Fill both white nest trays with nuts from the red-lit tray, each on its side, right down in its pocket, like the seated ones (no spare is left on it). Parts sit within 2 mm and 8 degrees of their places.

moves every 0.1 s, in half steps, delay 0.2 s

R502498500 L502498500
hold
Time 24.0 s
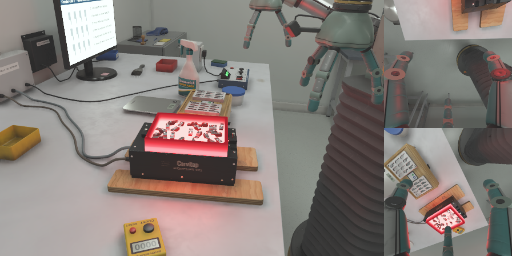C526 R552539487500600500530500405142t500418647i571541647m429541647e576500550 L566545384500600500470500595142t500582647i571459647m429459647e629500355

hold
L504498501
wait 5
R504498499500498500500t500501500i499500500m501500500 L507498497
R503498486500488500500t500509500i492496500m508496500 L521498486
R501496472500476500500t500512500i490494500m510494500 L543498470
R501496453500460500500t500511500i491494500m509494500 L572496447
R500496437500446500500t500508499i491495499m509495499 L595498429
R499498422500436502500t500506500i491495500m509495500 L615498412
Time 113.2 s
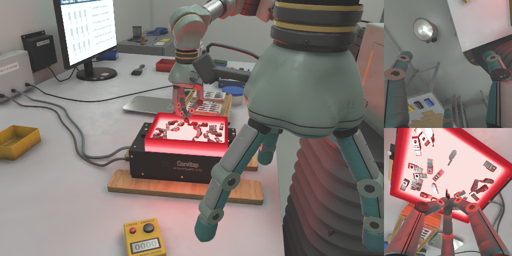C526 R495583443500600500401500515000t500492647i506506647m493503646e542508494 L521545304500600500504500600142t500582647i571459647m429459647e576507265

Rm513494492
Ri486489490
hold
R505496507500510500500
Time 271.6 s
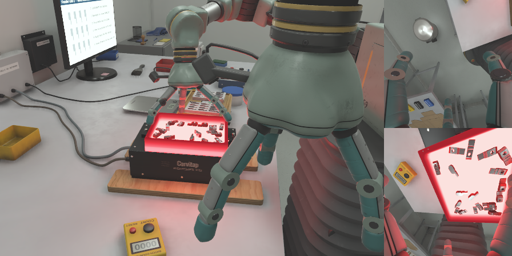C526 R496581423505597475577512562142t500392627i595555629m405554629e539512491 L521545304500600500505500600142t500582647i571459647m429459647e576507265

hold
hold
hold
R504516503
R504532503
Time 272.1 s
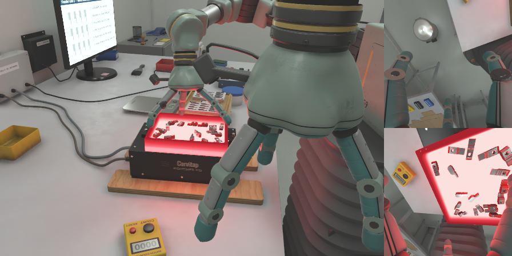C526 R496582423504597475577513562142t500392627i595555629m405554629e539513492 L521545304500600500504500600142t500582647i571459647m429459647e576507265

R503538505
R504530503
R504520503
R504512503
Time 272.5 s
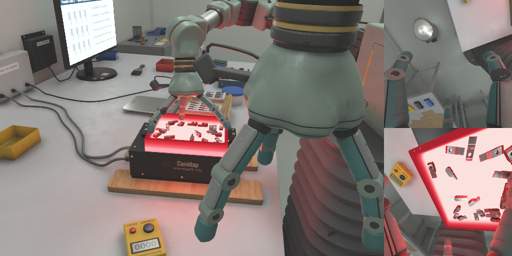C526 R497587423505597475577513562142t500392627i595555629m405554629e538516492 L521545304500600500504500600142t500582647i571459647m429459647e576507265

hold
hold
R502502498
R503502494i500499500
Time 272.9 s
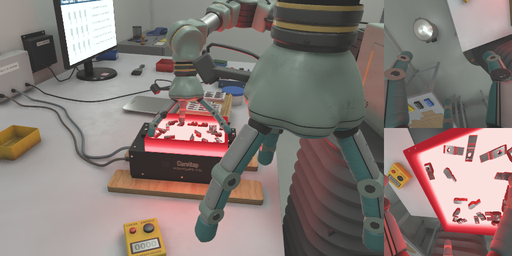C526 R497589423504597475577512562142t500392627i596556628m405554629e538517492 L521545304500600500504500600142t500582647i571459647m429459647e576507265

R505500483
R508500471
R510500459i499499501
R510500457
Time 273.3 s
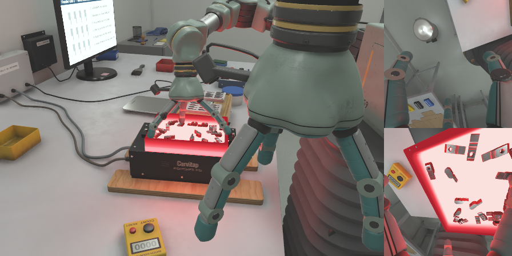C526 R497589422504597476578512562142t500392627i596555628m405554629e537517491 L521545304500600500505500600142t500582647i571459647m429459647e576507265

R508500469
R507498483
R505492495
R504480499
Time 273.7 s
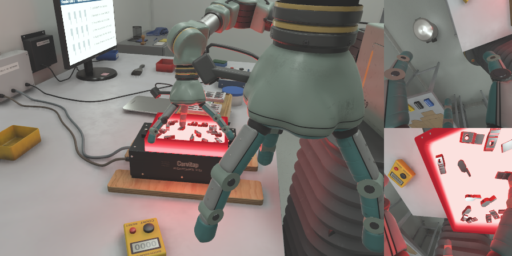C526 R498589416504597476577512562142t500392627i596555628m405554629e535517487 L521545304500600500504500600142t500582647i571459647m429459647e576507265

R504460501i499500501
R504440503498502498500
R506412511503510494500i500501500
R510392522509522487500
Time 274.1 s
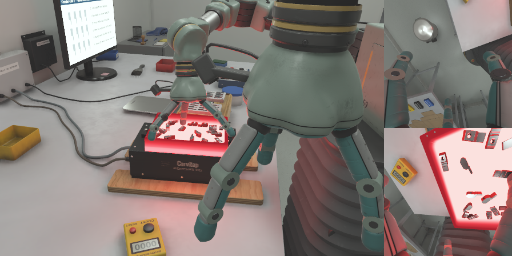C526 R498586415504597475577512562142t500392627i595555629m405554629e536516487 L521545304500600500504500600142t500582647i571459647m429459647e576507265

R518388542519546477500
R527402562529568467500
R532450578538586463500
R533500580544590462500
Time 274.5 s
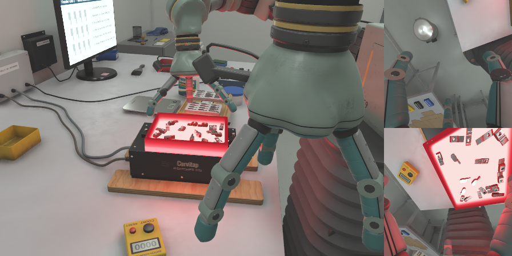C526 R500570420509598480587502549142t500392627i595556629m405554629e538506486 L521545304500600500504500600142t500582647i571459647m429459647e576507265

R527550569539576469500
R521578551531554479500
R514582531518532489500
R511568516511516494500
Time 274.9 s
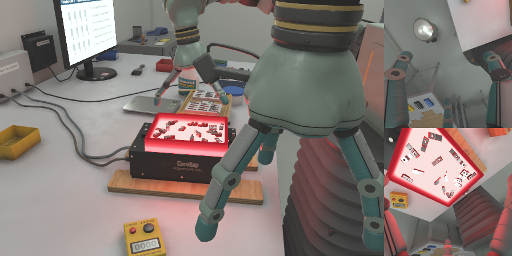C526 R505570432522597494597478503142t500392627i595556629m405554629e541501485 L521545304500600500504500600142t500582647i571459647m429459647e576507265

R507546507
R503528505
hold
hold
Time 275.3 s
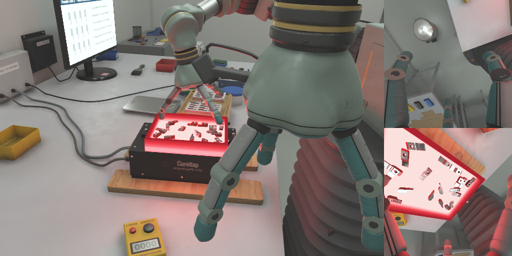C526 R506581434526597498596474491142t500392627i595556629m405554629e538506486 L521545304500600500505500600142t500582647i571459647m429459647e576507265

hold
hold
R502516502
R502532502
R502538502
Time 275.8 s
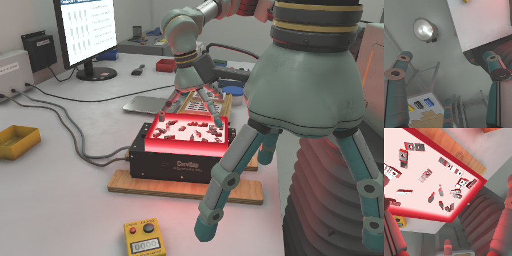C526 R506582435526597498596474491142t500392627i595556629m405554629e538507486 L521545304500600500504500600142t500582647i571459647m429459647e576507265

R504532503
R504522503e495510495
R504512503
hold
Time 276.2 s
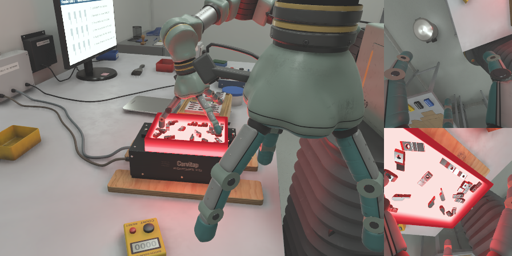C526 R506588435526597498596474491142t500392627i595556629m405554629e537511486 L521545304500600500504500600142t500582647i571459647m429459647e576507265

hold
R506502501
R510502500
R522502500
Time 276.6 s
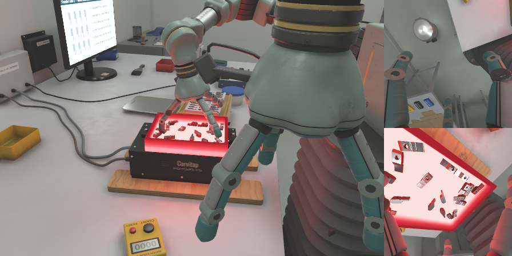C526 R506589435525597498596475491142t500391627i595556629m405554629e537510486 L521545304500600500504500600142t500582647i571459647m429459647e576507265

R535500499
R545500499
R547500499
R537500499
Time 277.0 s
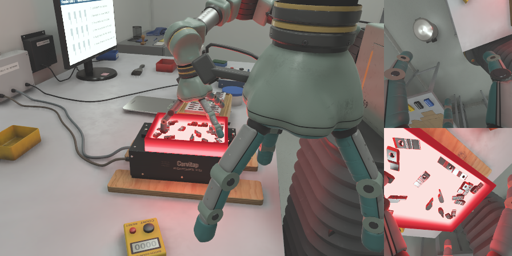C526 R508589434524597498597476491142t500391627i595556629m405554629e537510487 L521545304500600500505500600142t500582647i571459647m429459647e576507265

R522498500
R510492502
R506480503t500499500
R502462502
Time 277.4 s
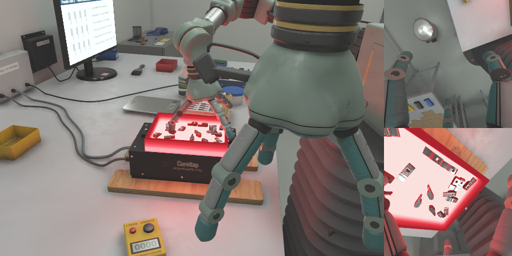C526 R514589434524597498597475491142t500391627i595556629m405554629e539509489 L521545304500600500504500600142t500582647i571459647m429459647e576507265

R500442502500502502500
R492414500499508506500t500501500
R480394500499516514500t500501500
R453386499499534528500
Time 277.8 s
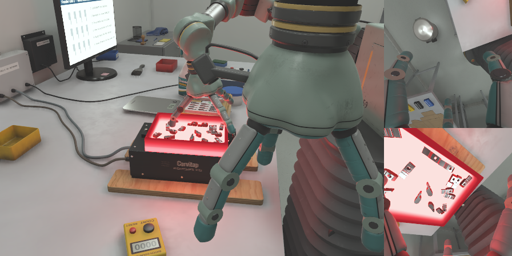C526 R514585434525597498596475491142t500390627i595556629m405554629e540507489 L521545304500600500505500600142t500582647i571459647m429459647e576507265

R429400500498550542500
R408448500494564554500
R400502499489568557500
R416552500486556548500
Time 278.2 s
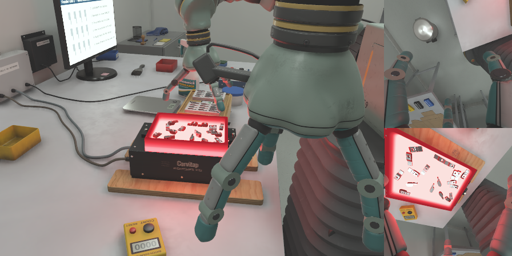C526 R507568434512599495596487476142t500391627i595556629m405554629e545498491 L521545304500600500504500600142t500582647i571459647m429459647e576507265

R441576499487540534500
R467578500490522520500
R486566499494512511500
R496546501
